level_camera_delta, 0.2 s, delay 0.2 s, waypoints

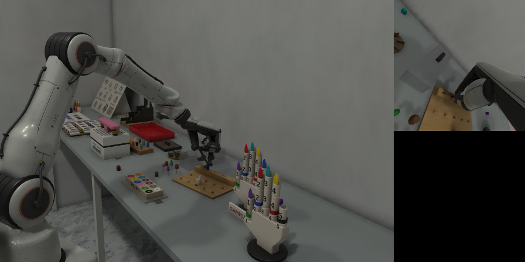R 50 447 1212, 20 96 -18, 85 -8 52, 0, tips 22 57 177, 23 76 178, 9 61 92, -14 58 82, -30 58 74. Base. Camera 508, 0 26 97, 100 -2 0

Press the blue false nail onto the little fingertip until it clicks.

R500500499t501508498i501492497m500502498r499501498l500501498 B500500500
